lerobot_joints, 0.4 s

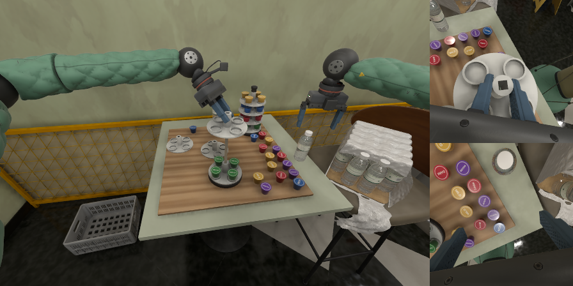R joints 97 54 -86 106 -84 97 -127, 754 -285 242, 0 0 -100, 0 -100 0, 110. L joints 105 46 -96 111 133 -63 -53, 668 41 296, -22 -63 -75, -94 34 0, 25. Torso joints 542. Base. Camera 149 11 566, 80 11 -59, 14 -99 0
{"right_j1.pos": 97.1, "right_j2.pos": 53.8, "right_j3.pos": -86.5, "right_j4.pos": 106.3, "right_j5.pos": -83.7, "right_j6.pos": 97.5, "right_j7.pos": -127.0, "right_grip.pos": 100, "left_j1.pos": 104.9, "left_j2.pos": 46.3, "left_j3.pos": -95.6, "left_j4.pos": 111.4, "left_j5.pos": 133.0, "left_j6.pos": -62.6, "left_j7.pos": -52.9, "left_grip.pos": 23, "t1.pos": 541.6, "forward.pos": 0.0, "left.pos": 0.0, "turn_left.pos": 0.0}

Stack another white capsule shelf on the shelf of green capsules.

{"right_j1.pos": 97.1, "right_j2.pos": 53.8, "right_j3.pos": -86.5, "right_j4.pos": 106.3, "right_j5.pos": -83.7, "right_j6.pos": 97.5, "right_j7.pos": -127.0, "right_grip.pos": 100, "left_j1.pos": 104.1, "left_j2.pos": 46.4, "left_j3.pos": -95.7, "left_j4.pos": 111.6, "left_j5.pos": 132.4, "left_j6.pos": -62.2, "left_j7.pos": -53.0, "left_grip.pos": 20, "t1.pos": 541.7, "forward.pos": 0.1, "left.pos": 0.0, "turn_left.pos": 0.0}
